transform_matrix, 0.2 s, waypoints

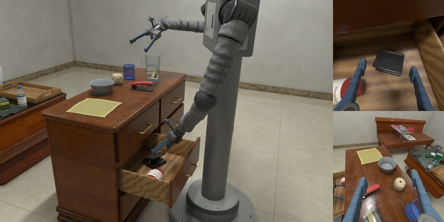R 461 -409 652, 70 50 -51, 68 -69 26, 124. L 330 -30 115, 54 -29 -79, -66 -73 -18, 124. Camera 426 1413 956, -8 -92 -38, -100 7 2
right matrix: 0.219 0.676 0.704 0.461 0.526 -0.689 0.498 -0.409 0.822 0.261 -0.506 0.652; gripper: 0.124
left matrix: 0.522 -0.661 0.539 0.330 -0.620 -0.728 -0.292 -0.030 0.586 -0.181 -0.790 0.115; gripper: 0.124

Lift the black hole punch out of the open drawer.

left matrix: 0.527 -0.654 0.542 0.345 -0.615 -0.734 -0.288 -0.038 0.586 -0.182 -0.790 0.093
